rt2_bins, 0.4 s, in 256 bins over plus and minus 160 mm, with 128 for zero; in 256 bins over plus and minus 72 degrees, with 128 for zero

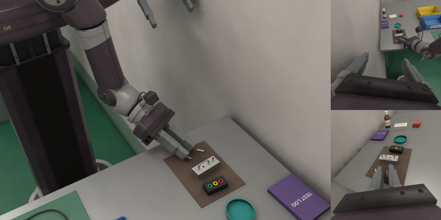R 445 138 848, 84 30 -46, 34 -94 0, 19. L 211 289 1058, 78 -8 -62, -27 -94 -22, 94. Camera 886 -244 1470, -61 45 -65, 62 79 -3

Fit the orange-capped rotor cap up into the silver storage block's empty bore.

0 128 128 124 128 128 128 204 128 128 128 128 128 128 0
